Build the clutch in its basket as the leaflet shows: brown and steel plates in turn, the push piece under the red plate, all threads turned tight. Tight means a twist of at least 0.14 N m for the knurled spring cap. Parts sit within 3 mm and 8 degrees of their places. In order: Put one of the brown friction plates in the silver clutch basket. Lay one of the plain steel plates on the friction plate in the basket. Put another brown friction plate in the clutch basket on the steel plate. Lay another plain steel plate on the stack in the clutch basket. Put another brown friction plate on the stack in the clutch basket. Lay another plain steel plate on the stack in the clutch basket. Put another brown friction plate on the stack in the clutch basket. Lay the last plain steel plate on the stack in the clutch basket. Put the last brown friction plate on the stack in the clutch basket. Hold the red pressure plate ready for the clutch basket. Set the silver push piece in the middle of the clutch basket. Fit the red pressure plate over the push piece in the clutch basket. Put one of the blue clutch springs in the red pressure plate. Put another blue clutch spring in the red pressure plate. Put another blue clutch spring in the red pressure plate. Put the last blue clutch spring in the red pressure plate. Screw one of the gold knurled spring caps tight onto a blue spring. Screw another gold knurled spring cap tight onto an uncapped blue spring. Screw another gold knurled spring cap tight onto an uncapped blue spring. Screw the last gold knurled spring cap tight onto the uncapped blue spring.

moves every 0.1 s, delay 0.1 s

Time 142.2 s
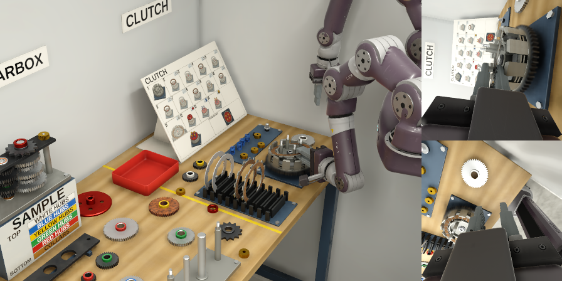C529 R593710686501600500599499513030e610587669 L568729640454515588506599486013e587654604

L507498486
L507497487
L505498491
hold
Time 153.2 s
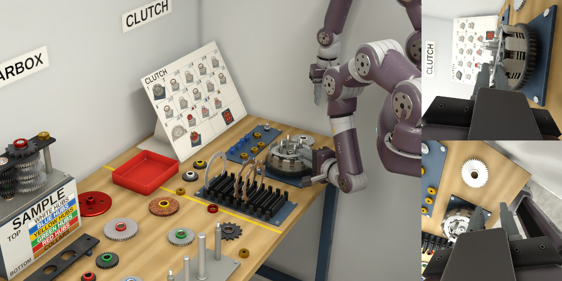C529 R593710686501600500599499513030e610587669 L569729637453516587506599485013e588655607

L505497491
L502498496501500500500
hold
hold
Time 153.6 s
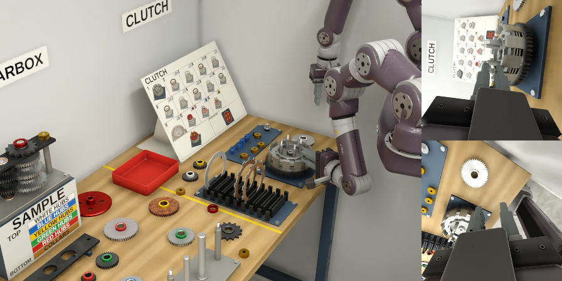C529 R593710686501600500599499513030e610587669 L570728635453515587506599486013e588656606

hold
Re501500500 L497490493498501496503e490484492
L493482486497501491500
L486480480495501487500
L481482478494501484500
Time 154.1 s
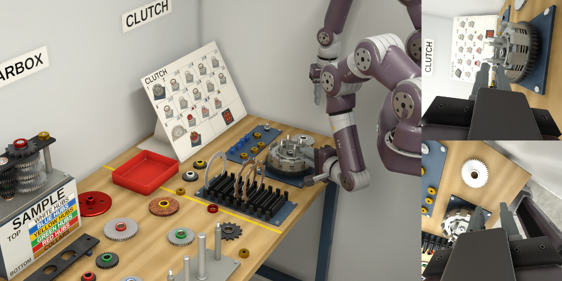C529 R593710686501600500599499513030e610587669 L569725632454520587512598484016e584650604

L478484479494502483500
L479487480494502482500
L480490481494502482500
L481491482493503482500
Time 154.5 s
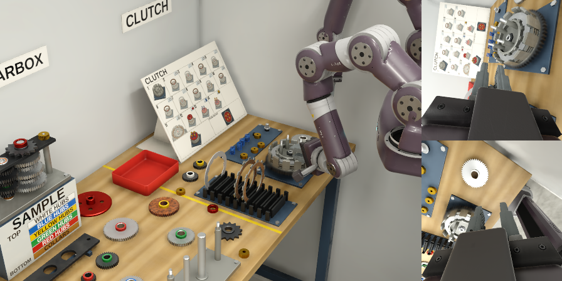C529 R593710686501600500599499513030e610587669 L561718624463537585534591475016e565633590

L482492483493503482500
L482493482493502482500
L482494483493502482500
L483494483493503483500
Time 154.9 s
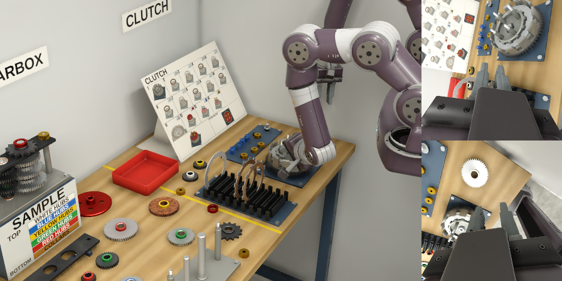C529 R593710686501600500599499513030e610587669 L553715617477553582555576466016e554617575

L483494483493503482500
L483494483493502482500
L482495483493502483500
L481495483493502483500
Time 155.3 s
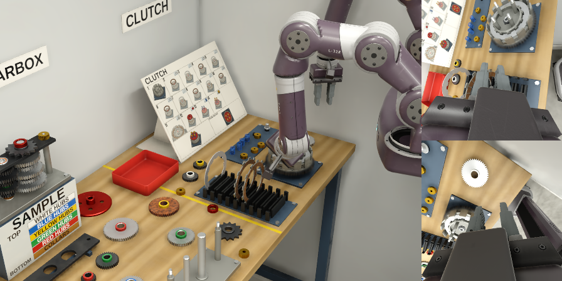C529 R593710686501600500599499513030e610587669 L545713610495564576571556457016e551607564

L480496482492502482500
L480496481492502482500
L479497480493502482500
L477499479493502482500
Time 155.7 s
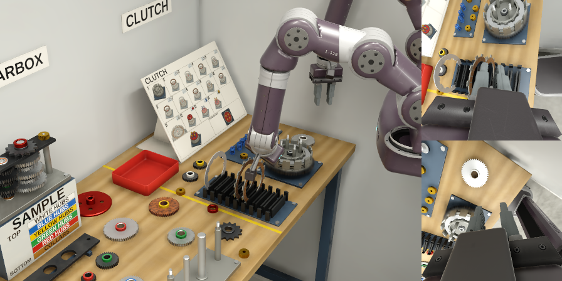C529 R593710686501600500599499513030e610587669 L536711602513571569581533451016e547604558

L474503478493502483500
L473507478493502484500
L479515484495501488500
L488520492497501494500
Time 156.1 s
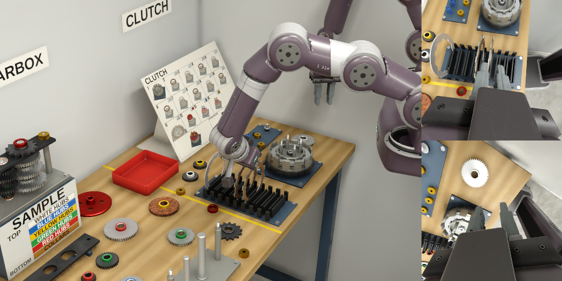C529 R593710686501600500599499513030e610587669 L525712593533571562584508447016e542612553

L496515497
hold
L502500500
L502499500500500500500
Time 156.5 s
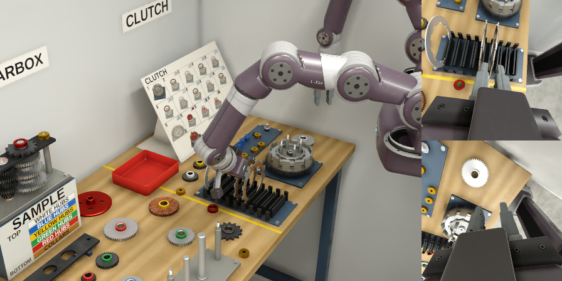C529 R593710686501600500599499513030e610587669 L521718591537571560584501446016e539621552

hold
L501501501
L506507507500499500500
L510513512499499500500
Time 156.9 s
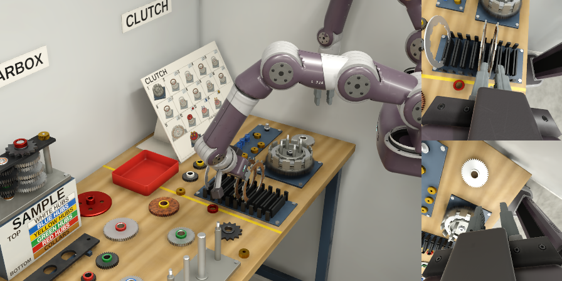C529 R593710686501600500599499513030e610587669 L521719591537571560584501446016e539621552

L511513512
L508510509
L504505505
L502502501
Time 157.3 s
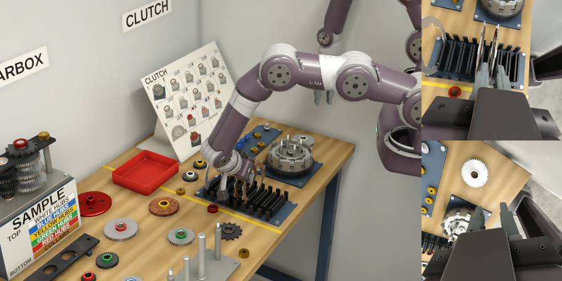C529 R593710686501600500599499513030e610587669 L525724596537572559585501447016e539624556

hold
L501499499500500500485
hold
L501499500
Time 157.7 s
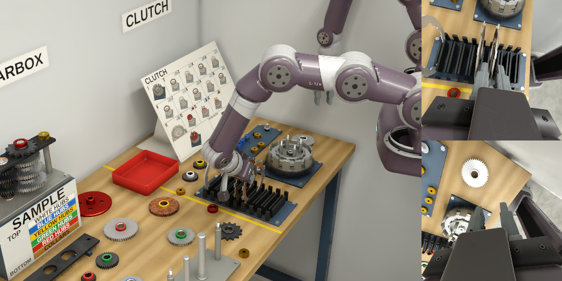C529 R593710686501600500599499513030e610587669 L525724596537572559585501447007e539624556

hold
hold
hold
L501488500
L501476500
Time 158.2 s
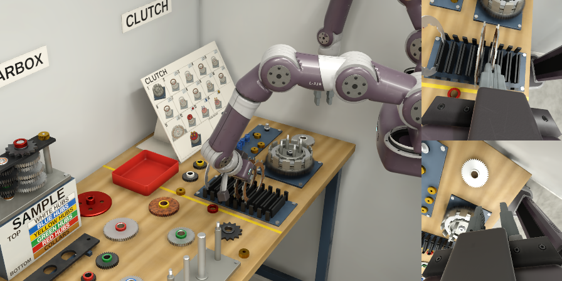C529 R593710686501600500599499513030e610587669 L525724597537572559585501447003e539624556

L502464501
L505459505
L512460516
L520466527
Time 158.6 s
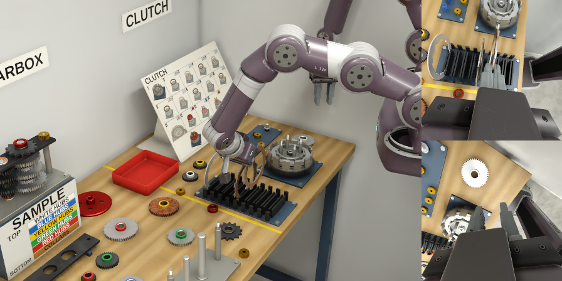C529 R593710686501600500599499513030e610587669 L526710598536572559585501447003e542613557

L525479533502500504500
L527490533504499509500
L525497527506499513500
L522499520508499516500
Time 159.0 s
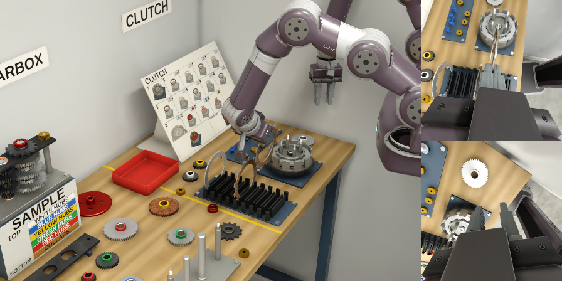C529 R593710686501600500599499513030e610587669 L536702612530573562585510448003e550601565

L519500515508498518500
L518501512508498518500
L517502511507498518500
L516503511507498518500
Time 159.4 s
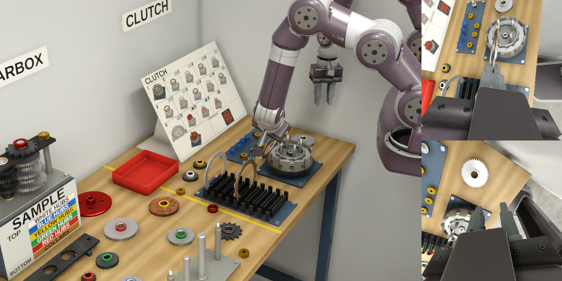C529 R593710686501600500599499513030e610587669 L544703618510571570580536452003e556596569

L515504511507499518500
L515504510507499518500
L515504510508498519500
Re501500500 L514504510508498519500e506521522
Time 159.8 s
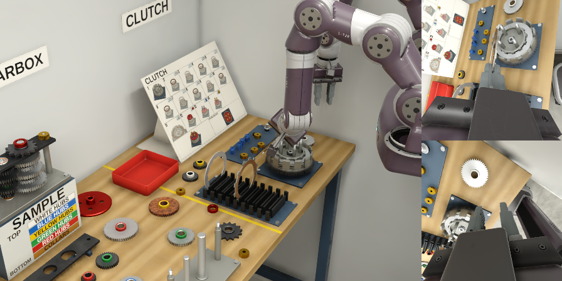C529 R593710686501600500599499513030e610587669 L550705624491564577568560458003e561599575

L514506509507498519500
L514506510507498518500
L514506511507498518500
L514507511507499518500
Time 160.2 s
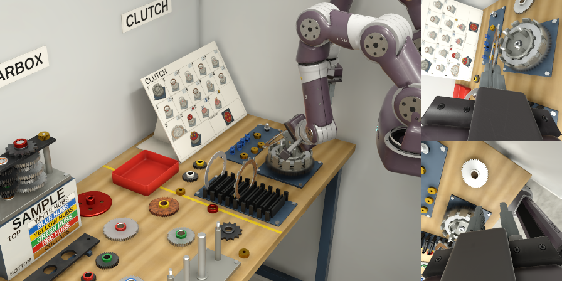C529 R593710686501600500599499513030e610587668 L556707628474551582551580467003e564609585

L515508512508499519500
L515509512508499519500
L515511513508498518500
L515513515507498517500
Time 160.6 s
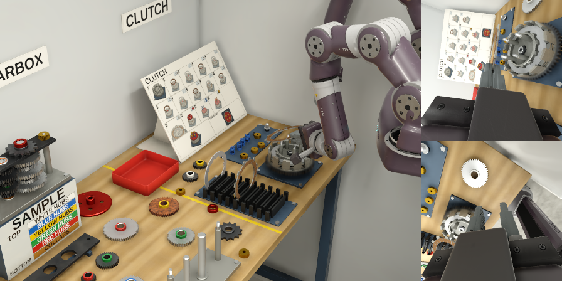C529 R593710686501600500599499513030e610587668 L562711634461533586527593476003e572624596

L515517515507499515500
L514522513506499513500
L509524507503499508500
L504522501
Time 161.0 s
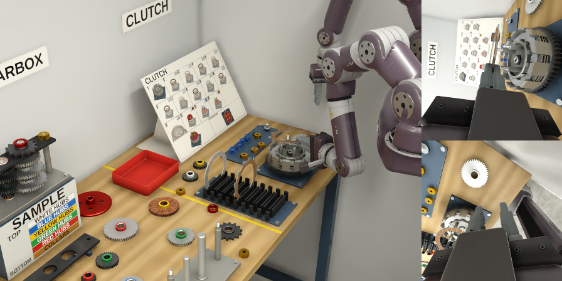C529 R593710686501600500599499513030e610587668 L567719640454517587507599485003e585642605

L500513499
L500504499
hold
hold
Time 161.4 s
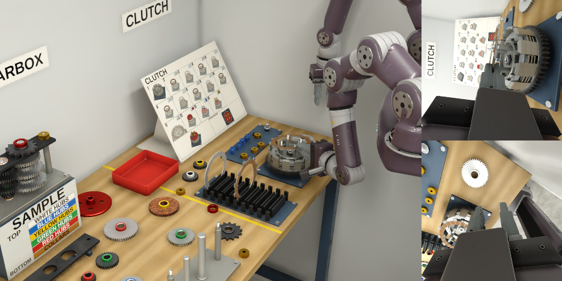C529 R593710686501600500599499513030e610587668 L567724640454517587507599485003e587649606

L501506498501500500500
L501512497
L501511497501500500500
L501506498501500500510
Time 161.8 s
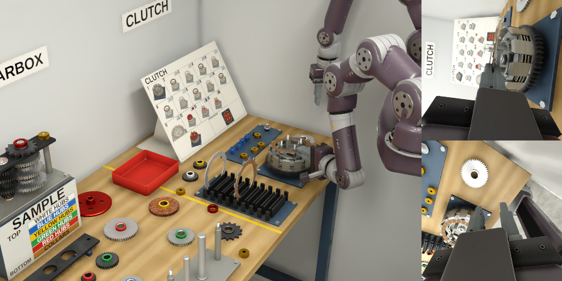C529 R593710686501600500599499513030e610587668 L568728640454516587507599486003e587652605

L501503499
hold
hold
L501499498
L503499493e498501502
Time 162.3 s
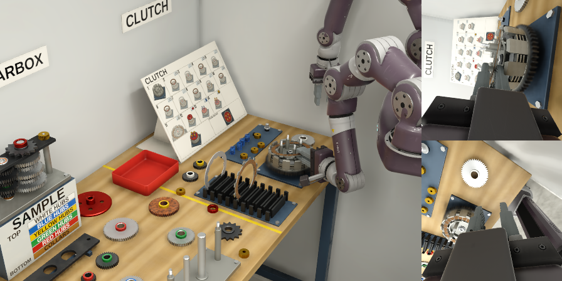C529 R593710686501600500599499513030e610587668 L568729640454515587507599486013e588655605

L506498488
L507498486500500500500
L507497486
L505498491
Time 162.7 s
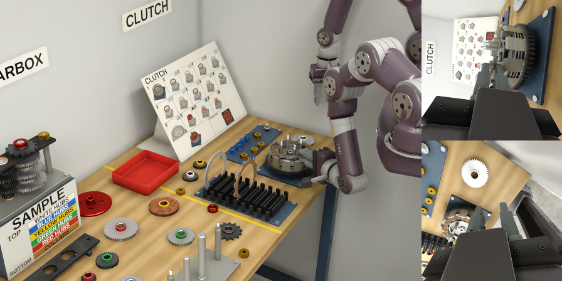C529 R593710686501600500599499513030e610587668 L569729637454515587507599486013e588655605

hold
hold
hold
L495490494498500497503
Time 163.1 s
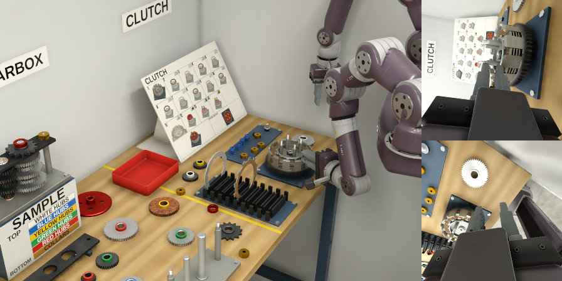C529 R593710686501600500599499513030e610587668 L570728635454515587507599486013e588656605

L488480490496500493500
L478477488494499489500
L470479488492499487500
L466482488491499485500
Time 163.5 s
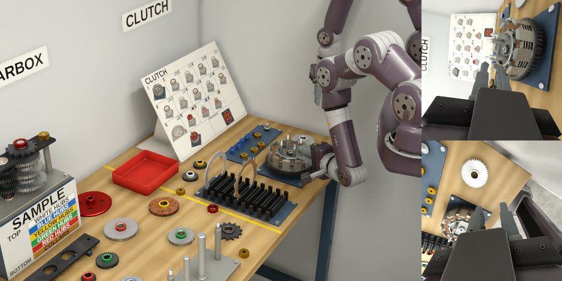C529 R593710686501600500599499513030e610587668 L566723632455525586516597481016e579645602

L467485489491499484500
L469488490491499484500
L470489490490499484500
L472491490490499484500
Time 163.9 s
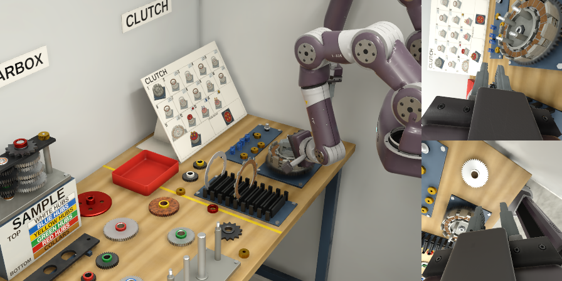C529 R593710686501600500599499513030e610587668 L552716627461545581537588469016e564624590

L472491491490499484500
L473493491490500484500
L473493491490500483500
Re497499503 L474494491490499483500e497486490
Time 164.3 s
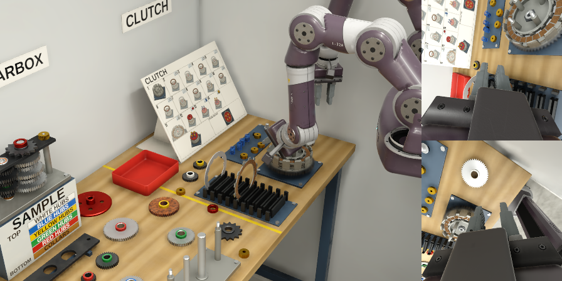C529 R593710686501600500599499513030e610587668 L540713624473563573556572459016e559608579

L474494491489499484500
L474494491489499484500
L473494491490499483500
L471495491490499483500
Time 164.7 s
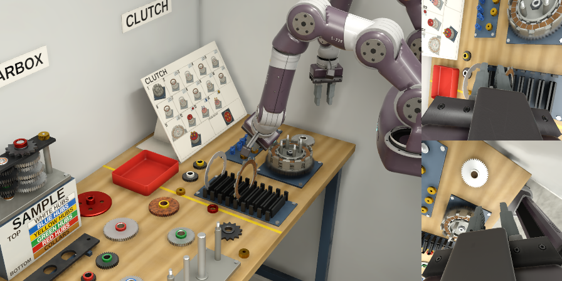C529 R593710686501600500599499513030e610587669 L528711620489578562571550450016e556601574

L470496490490499483500
L468497489489499484500
L466499488489499484500
L462503488489499485500
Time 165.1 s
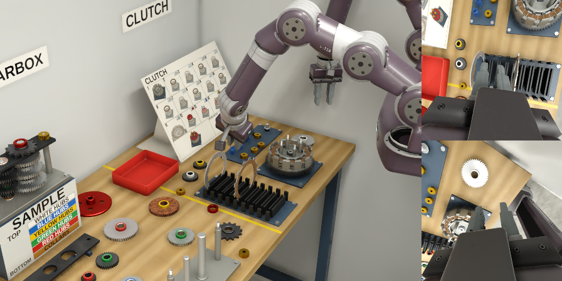C529 R593710686501600500599499513030e610587669 L515709617507586551581525447016e550604571

L462508490490499486500
L470516493494499491500
L482520497497499496500
L493514500
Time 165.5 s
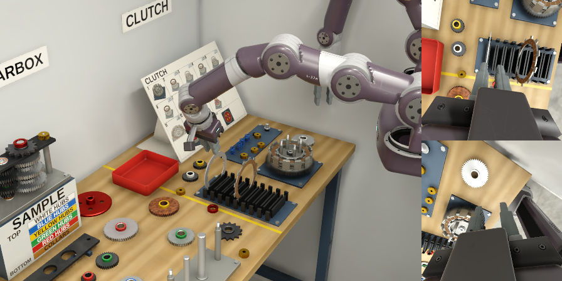C529 R593710686501600500599499513030e610587669 L499712613524588540584502446016e542626570

hold
hold
L502499500
hold
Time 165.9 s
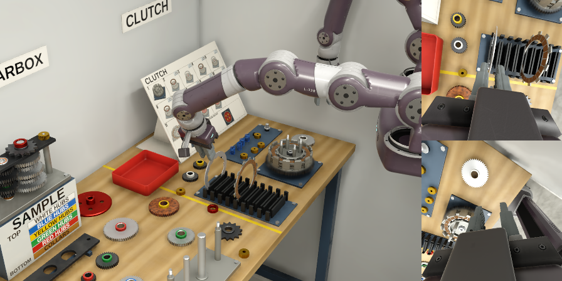C529 R593710686501600500599499513030e610587669 L497716613524589539584501446016e541633570

hold
hold
L502500499
hold
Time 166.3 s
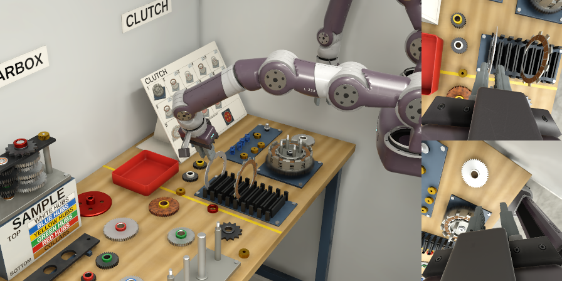C529 R593710686501600500599499513030e610587669 L497716613524589540584501446016e541633570

hold
hold
L504507504
L507516508500500501500
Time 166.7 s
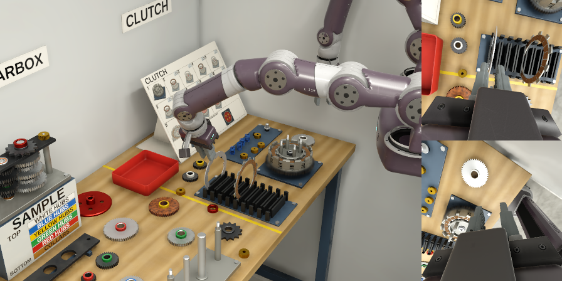C529 R593710686501600500599499513030e610587669 L497716614524589540584501446016e541633570

L507518508
L505513505
L503506502
hold
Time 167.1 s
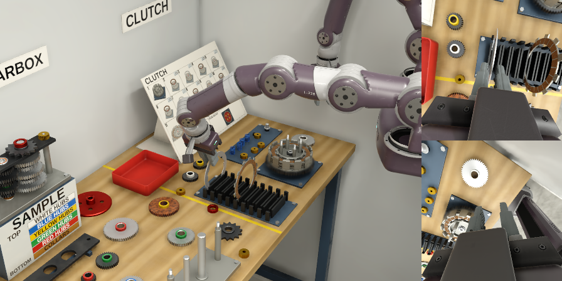C529 R593710686501600500599499513030e610587669 L499723617524589539584502446016e542637573

hold
L501499499500499500484
hold
hold
hold
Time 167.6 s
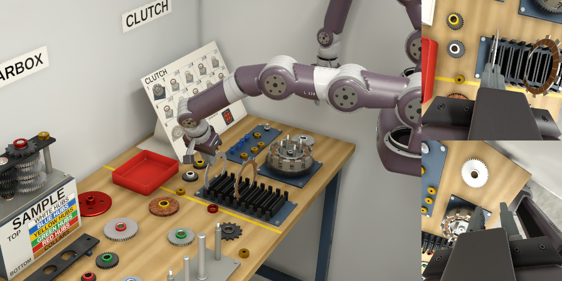C529 R593710686501600500599499513030e610587669 L499723617523589540585502447001e542637573

hold
hold
L502488500
L503476501500500501500
L507465505501501503500
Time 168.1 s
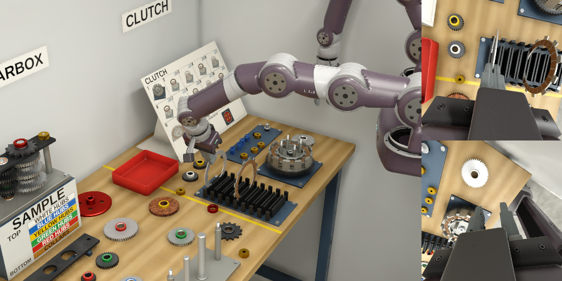C529 R593710686501600500599499513030e610587669 L499720617523589540585502447002e542636573

L513461509504501506500
L521464515507501511500
L528472517510501514500
L532481517510502516500
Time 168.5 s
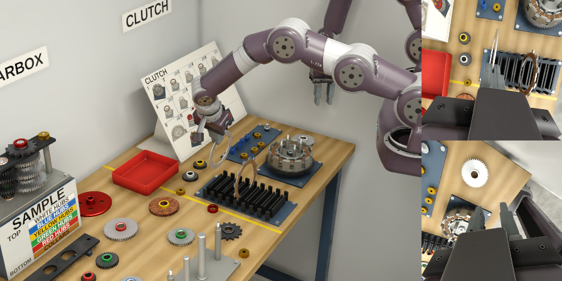C529 R593710686501600500599499513030e610587669 L506706622513588546583516447002e546615574

L532488516510502516500
L532494514511502516500
L532498511511502516500
L531500509511501517500
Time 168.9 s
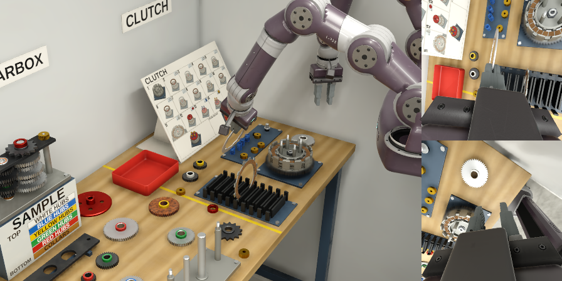C529 R593710686501600500599499513030e610587669 L519702629494581558575542449002e556599576

L530501508510501517500
L529503507510501517500
L529504506510501517500
L528505505511501518500
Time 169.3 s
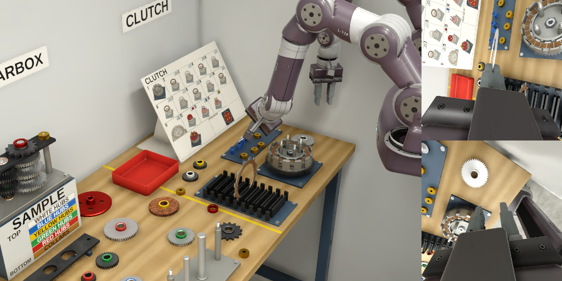C529 R593710686501600500599499513030e610587669 L532704633477569569561565455002e563598580

L529506505511501518500
L529507505510502517500
L531508505510502517500
L532509506511501517500
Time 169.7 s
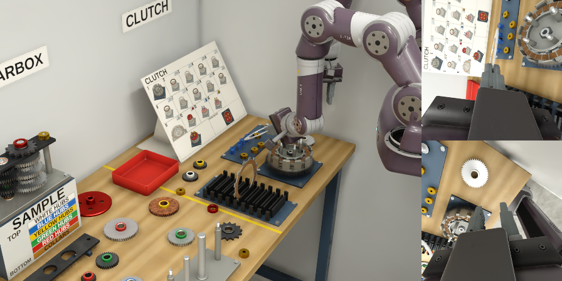C529 R593710686501600500599499513030e610587669 L544707635464551578542584465002e567608587

L534510506511501517500
L536513507510502517500
Re501500500 L538516507510502516500e523558542
Re501501500 L535520505509501513500e525558539
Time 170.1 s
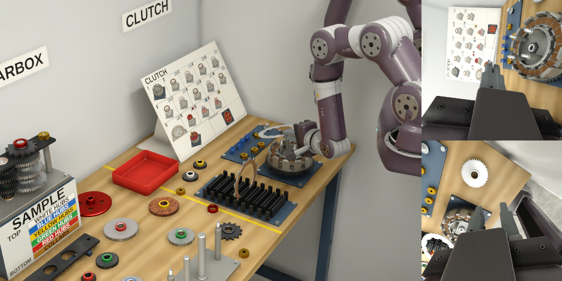C529 R593710686501600500599499513030e610587669 L558712639456529585519596477002e576626598

L528523503507501510500
L516523502504501506500
L507521499
L501513498
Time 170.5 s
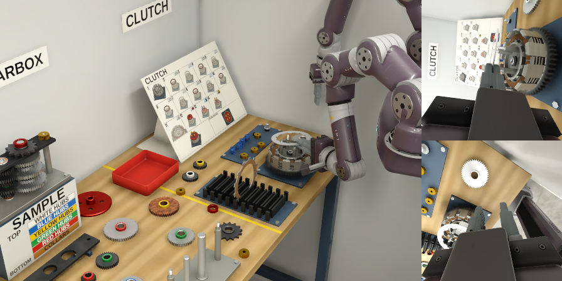C529 R593710686501600500599499513030e610587669 L568722641454516587506599485002e586647609

L500505498
hold
L501499499
hold
